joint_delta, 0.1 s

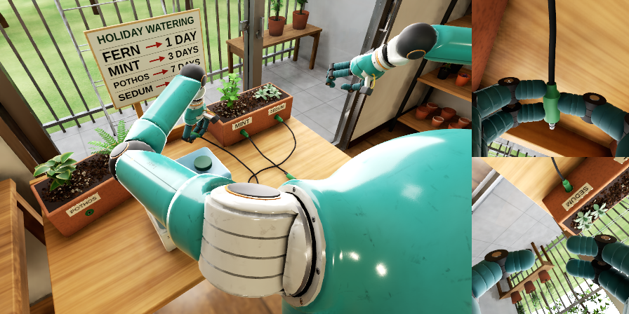R joints 79 79 -49 130 63 -69 5, 520 -179 223, 63 24 -74, 18 88 44, 26, tips 0 -22 130, 12 22 131, -12 21 131. L joints 73 47 -42 78 59 -95 -7, 608 251 57, 16 6 -99, -71 70 -7, 8, tips 0 14 128, 12 -11 130, -12 -11 130. Torso joints 446. Base. Camera -88 285 616, 70 -17 -70, -26 -97 -2

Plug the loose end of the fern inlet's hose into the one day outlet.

R500500500500500499500500t500500500i500501500m500500500 L486546514650476481556492t500488494i500511494m500510495
